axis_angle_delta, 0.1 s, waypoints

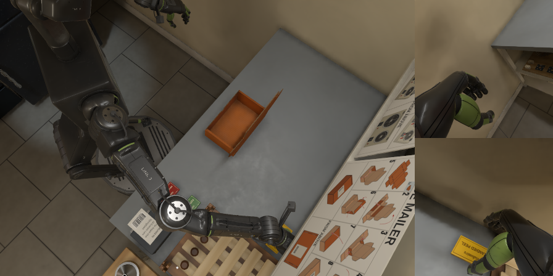R 441 -755 900, 18 8 -98, 43 -90 0, 93, tips 15 -7 124, 21 101 125, 4 101 125, -13 101 122, -28 100 104. L 442 226 961, 11 0 -99, -99 1 -11, 36, tips 15 -21 124, 21 -73 126, 4 -73 125, -12 -73 122, -28 -75 110. Base. Camera 155 -606 1982, 16 28 -95, 91 -42 3

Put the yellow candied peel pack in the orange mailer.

right position: 0.0 0.0 0.0; rotation: -0.36 -0.17 0.92 0.5; thumb: 0.0 0.0 0.0; middle: 0.0 0.0 0.0; ring: 0.0 0.0 0.0; little: 0.0 0.1 0.0
left position: 0.0 0.0 0.0; gripper: 3.7; thumb: 0.0 0.1 0.0; index: 0.0 0.0 0.0; little: 0.0 0.0 0.0
base: 0.0 0.0 0.0
